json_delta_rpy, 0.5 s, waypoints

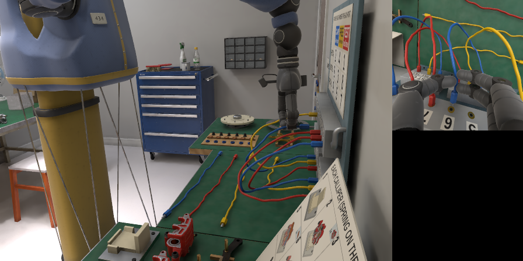R 896 -132 219, 8 -10 -99, -29 95 -12, 0, tips 0 -14 158, 15 7 160, -15 8 160. Base. Camera 1048 -1068 499, -42 86 -29, 90 43 -5

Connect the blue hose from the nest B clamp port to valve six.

{"arm": {"position": {"x": 9.3, "y": 4.1, "z": -1.1}, "rotation": {"roll": -0.3, "pitch": -1.0, "yaw": -2.0}, "thumb": {"thumb_x": 0.0, "thumb_y": 4.9, "thumb_z": -3.0}, "index": {"index_x": 0.0, "index_y": -3.4, "index_z": -2.4}, "middle": {"middle_x": 0.0, "middle_y": -3.8, "middle_z": -1.9}}}
